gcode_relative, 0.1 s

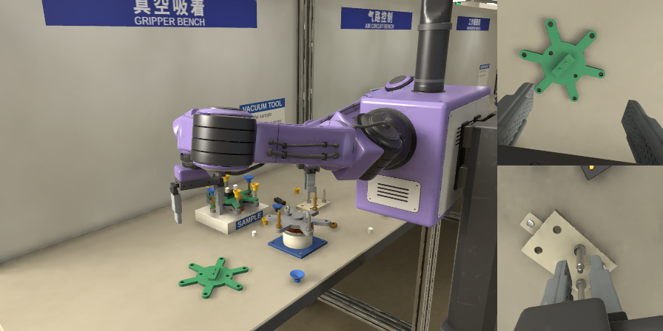R 530 -267 72, 0 0 -100, 77 -63 0, 23. L 449 337 197, 0 0 -100, 40 92 0, 94. Base. Camera -254 926 585, 64 -71 -29, -75 -67 -3

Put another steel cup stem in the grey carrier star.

T1 G91 G1 X-0.1 Y-0.1 Z-3.8
